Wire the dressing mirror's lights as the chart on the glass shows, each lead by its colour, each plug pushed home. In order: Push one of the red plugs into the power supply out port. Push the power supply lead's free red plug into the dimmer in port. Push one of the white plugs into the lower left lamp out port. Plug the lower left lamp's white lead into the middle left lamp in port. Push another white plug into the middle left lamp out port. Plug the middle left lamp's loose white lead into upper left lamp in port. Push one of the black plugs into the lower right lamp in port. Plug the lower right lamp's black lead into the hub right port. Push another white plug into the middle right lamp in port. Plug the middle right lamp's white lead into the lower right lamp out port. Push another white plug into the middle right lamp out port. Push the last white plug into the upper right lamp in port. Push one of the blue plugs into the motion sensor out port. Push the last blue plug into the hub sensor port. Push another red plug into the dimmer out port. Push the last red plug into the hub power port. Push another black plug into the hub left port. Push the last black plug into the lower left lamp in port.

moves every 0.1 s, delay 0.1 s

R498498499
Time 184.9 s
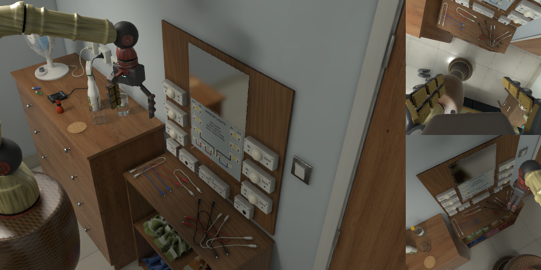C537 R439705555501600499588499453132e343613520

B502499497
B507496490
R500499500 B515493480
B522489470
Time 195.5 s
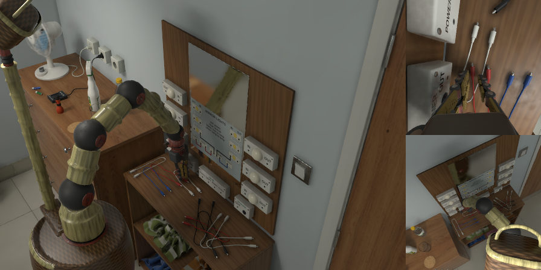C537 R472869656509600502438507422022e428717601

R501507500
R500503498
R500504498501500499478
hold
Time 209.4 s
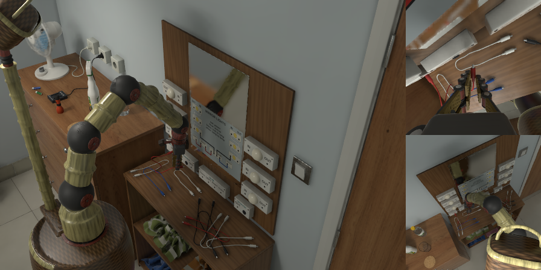C537 R465848657490598518529520406011e426704589

R487502523514472500500
R487515517511478500500
R491521512508486500500
R498519509505493500500
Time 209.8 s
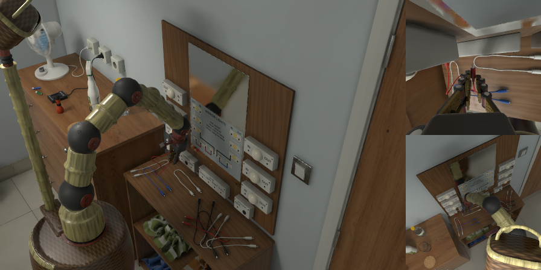C537 R461851665483595527556532423011e427708591

R503512508
R504504504
hold
R500498499
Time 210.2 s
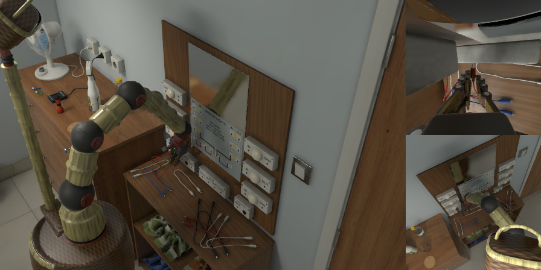C537 R462856668482594529559534426011e430713594

R499498499
hold
hold
hold
R501498499
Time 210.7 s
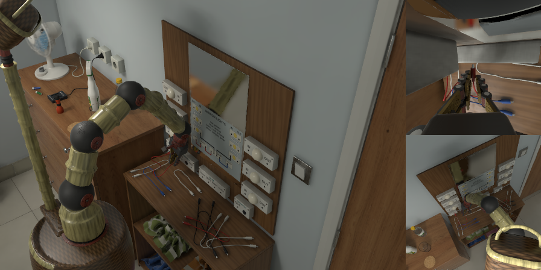C537 R461856668482594529559534426011e430713594

R503498500
R504498501500499500500
R504498502
R504499502500499500500
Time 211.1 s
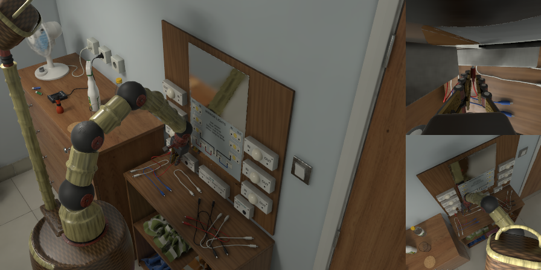C537 R463856669482594529559534427011e430714594

R504499502
R504498502
R505497503
R506497504501501499500
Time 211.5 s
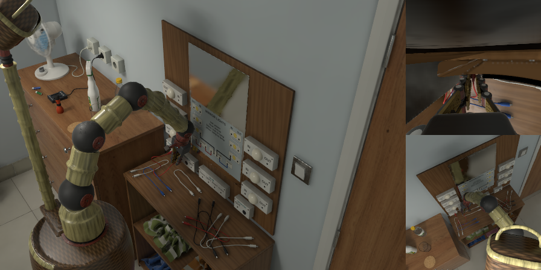C537 R464856670481594528560534427011e432715595

R507497503
R508496504502501498500
R509496505
R510495506
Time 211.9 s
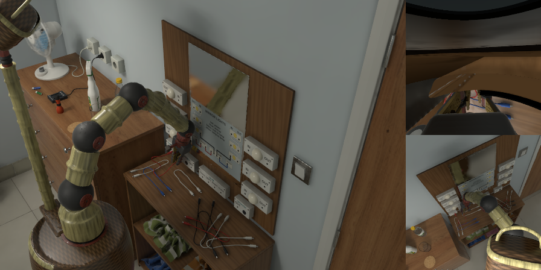C537 R465856670481594528559534427011e432716596

R511495507
hold
hold
hold
